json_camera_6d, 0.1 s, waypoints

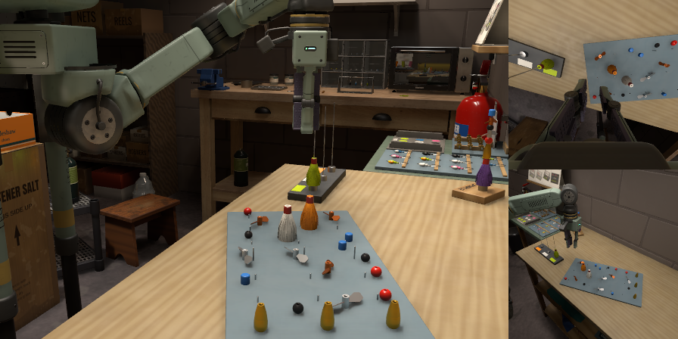R 89 -82 848, 0 97 26, -5 26 -97, 22. Base. Camera 310, 0 -97 -25
{"arm": {"position": [0.089, -0.082, 0.848], "rotation": [0.999, 0.016, -0.046, -0.049, 0.255, -0.966], "gripper": 0.022}, "base": [0.000, 0.000, 0.000]}

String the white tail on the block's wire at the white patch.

{"arm": {"position": [0.061, -0.016, 0.775], "rotation": [0.999, 0.017, -0.052, -0.054, 0.249, -0.967], "gripper": 0.022}, "base": [0.000, 0.000, 0.000]}
